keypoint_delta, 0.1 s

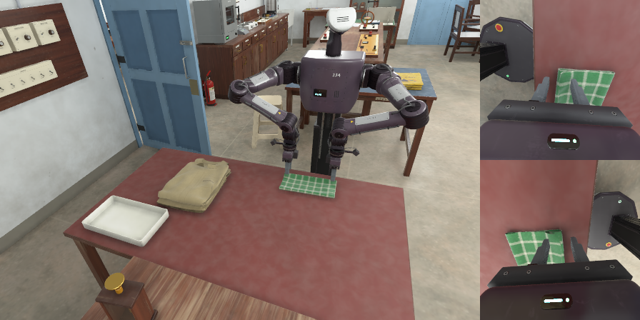R 194 892 1236, -4 100 -8, 34 9 94, 42. L 409 893 1156, -4 100 -8, -34 -9 -93, 42. Base. Camera 932, -4 55 83, 100 7 0

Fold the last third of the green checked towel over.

R500507499500499498500500498 L500507500499499499499500499
